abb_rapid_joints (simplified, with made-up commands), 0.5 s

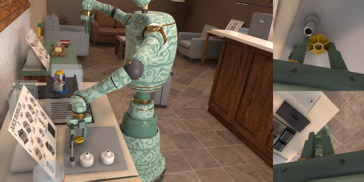R joints 122 80 -99 119 -123 129 -151, 360 -383 431, 0 0 -100, -57 -82 0, 14. L joints 65 54 -96 70 99 -64 -37, 462 429 52, 1 0 -100, -96 -27 -1, 43. Torso joints 375. Base. Camera 528 1486 762, -28 -88 -38, -96 26 10
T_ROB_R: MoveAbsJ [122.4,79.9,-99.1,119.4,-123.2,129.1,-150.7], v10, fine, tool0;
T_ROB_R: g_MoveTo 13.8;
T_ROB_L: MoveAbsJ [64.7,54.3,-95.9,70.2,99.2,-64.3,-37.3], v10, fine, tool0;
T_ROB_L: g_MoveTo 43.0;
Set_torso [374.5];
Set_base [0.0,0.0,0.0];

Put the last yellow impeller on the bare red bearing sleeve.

T_ROB_R: MoveAbsJ [122.3,79.9,-99.1,119.4,-123.2,129.0,-150.7], v10, fine, tool0;
T_ROB_L: MoveAbsJ [76.1,66.6,-99.9,102.3,97.0,-76.6,5.0], v300, fine, tool0;
T_ROB_L: g_MoveTo 33.1;
Set_base [0.0,-0.1,0.0];
